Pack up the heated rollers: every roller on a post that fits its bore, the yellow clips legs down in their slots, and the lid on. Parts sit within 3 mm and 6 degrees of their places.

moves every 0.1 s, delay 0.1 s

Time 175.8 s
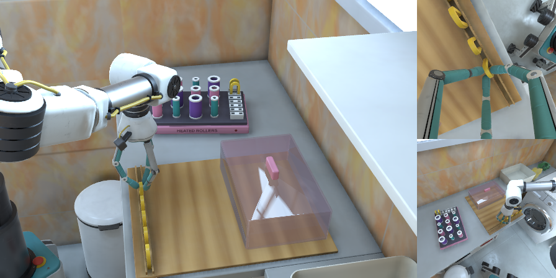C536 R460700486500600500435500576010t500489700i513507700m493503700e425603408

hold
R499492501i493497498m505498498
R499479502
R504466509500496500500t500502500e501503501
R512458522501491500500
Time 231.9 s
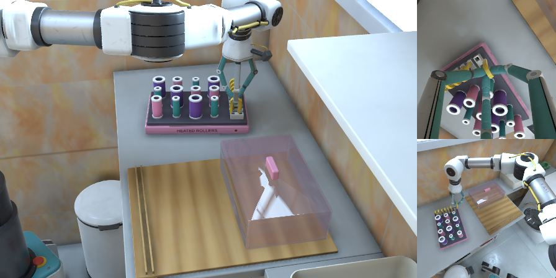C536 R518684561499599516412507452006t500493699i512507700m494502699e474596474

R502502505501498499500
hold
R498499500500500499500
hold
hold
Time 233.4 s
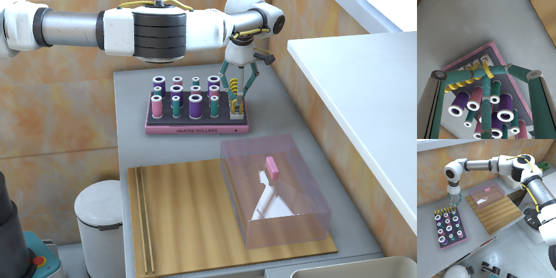C536 R520688564499598520414509449006t500493699i512507700m494503699e474598474

R498500501497500500500
R498500503495500499500
R498501505493500499500
R498502507491500499500
R498503509489500500500
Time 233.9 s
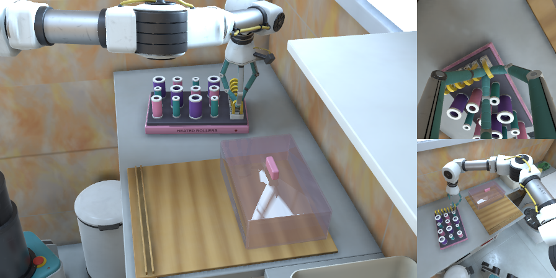C536 R520689564499599515415507449005t500493699i512507700m494502699e475598478

R498503509489500500500
R498504508489500499500
R498505507490500499500
R498504504
hold
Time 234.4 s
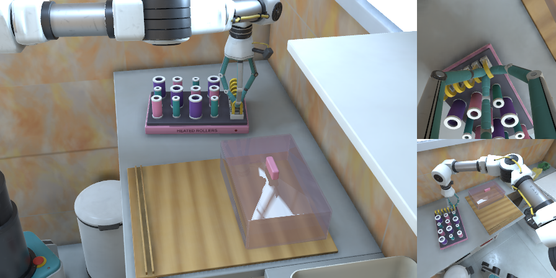C536 R520691566500600500415500448005t500493699i512507700m494502699e476597491

hold
Ri495496498m504500498
hold
hold
hold
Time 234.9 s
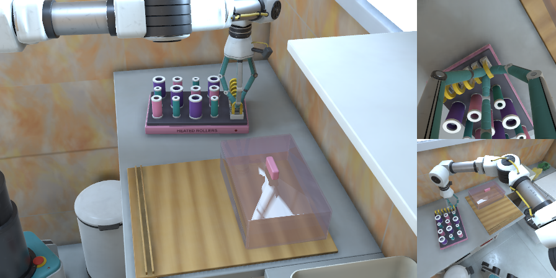C536 R520692566500600497415498448005t500493699i512507700m494502698e476597493

hold
R497499499
hold
hold
hold
Ri494497498m504499499
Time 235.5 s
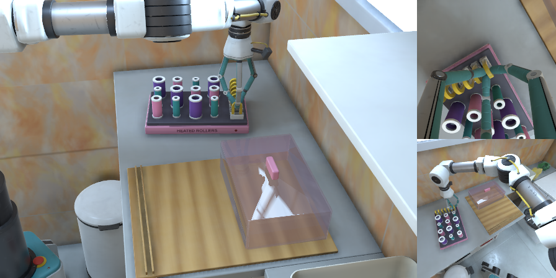C536 R519692566500600497415498448005t500493699i512507700m494502698e476597493

Rt500499500i496498499m501500500
Rt500494500i500501499m495504500
Rt500490501i503502500m491506501
Rt500490501i504502500m490507501
hold
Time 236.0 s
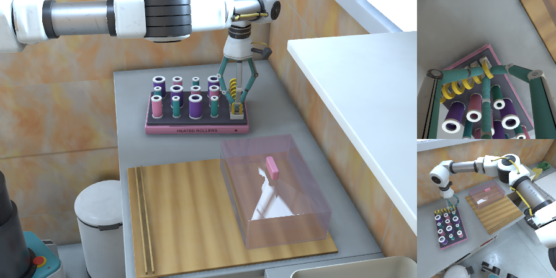C536 R519692566500600497415498448017t500485699i513508699m488506699e476597493

Rt500498500
hold
R498497499
R499488498m501500500
R500476494500499500500
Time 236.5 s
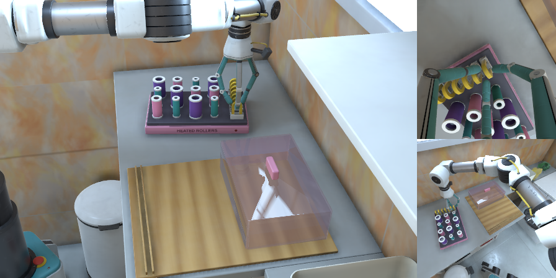C536 R519692566500600497415498448024t500481700i516509699m483509699e476597493

R503469481500496500500
R506468464500491500500
R511476448500487500500
R513485439500485501500
R514492435501484501500
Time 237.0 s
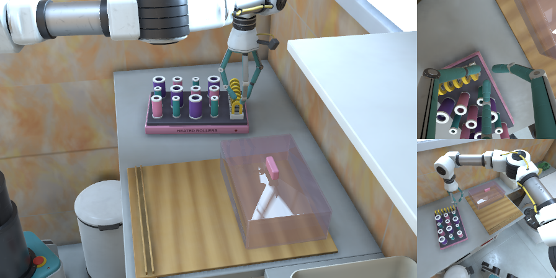C536 R522681554500600498420499440024t500481700i516509699m484509699e475593483

R514495434501484501500e490503453
R514496433501484500500e488502454
R514496433500484500500
R513496433500483500500
R514496434500483500500
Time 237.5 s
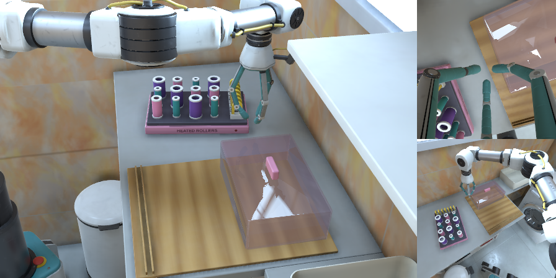C536 R529680527500600499436499423024t500481700i516509699m484509699e471594463

R514496433500484500500
R514496433500484500500
R514496434500484500500
R513496437500484500500
R510496447500487500500
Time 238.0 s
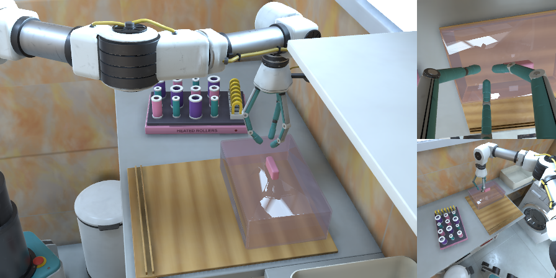C536 R536679500500600500456500410024t500481700i516509699m484509699e465597447

R507497459500490500500
R504497475500494499500
hold
hold
R498498499500499500500
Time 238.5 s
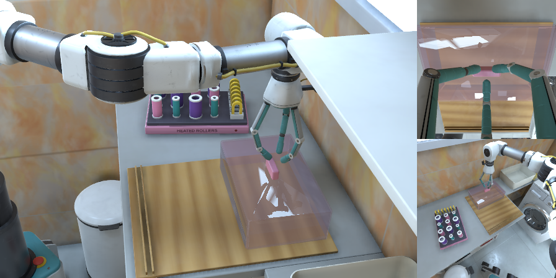C536 R539678486500600500466500406024t500481700i516509699m484509699e461599441

hold
hold
hold
R498507501t500495500i504503500m495503500
R498516501t500491500i508505500m491505500
R498522501
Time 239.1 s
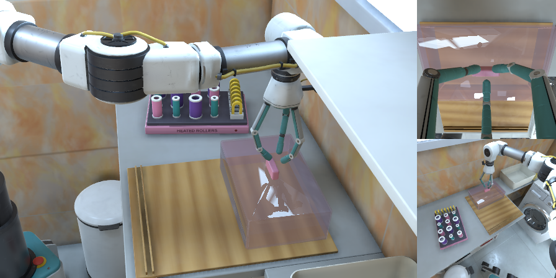C536 R539679486500600500467500406026t500480700i517509699m484510699e461599441

R498521501
R498514501
R497507500500500500500
hold
R498499500
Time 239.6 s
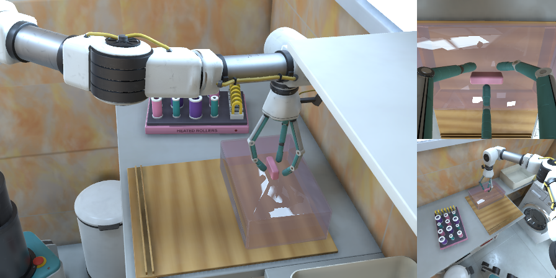C536 R539687487500600500467500406043t500472700i524514700m476514699e461600442

hold
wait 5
Rt500505500i496498500m504497500
hold
Rt500505500i496497500m504498500
Rt500505500i496497500m504498500
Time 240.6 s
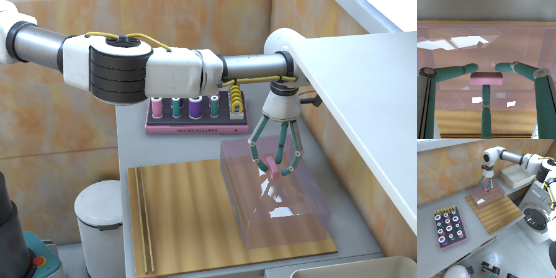C536 R539687487500600500467500406035t500477700i521512699m479512699e462600442

Rt500505500i496497500m504498500
Rt500505500i496498500m504498500
Rt500505500i496498500m500500499
R498498501t500505500i496498500m499500500
Rt500505500i496498500
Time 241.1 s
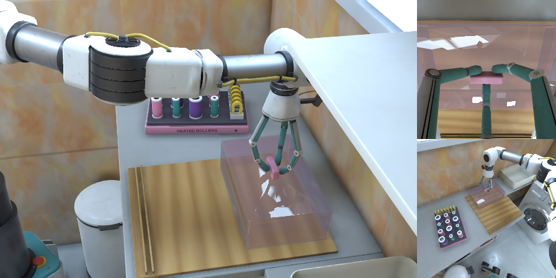C536 R539687487500600500467500406023t500485700i515508699m482511699e462600442

Rt500505500i496498500
Rt500505500i496498500
Rt500506500i496498500
Rt500506500i496498500
Rt500506500i496498500
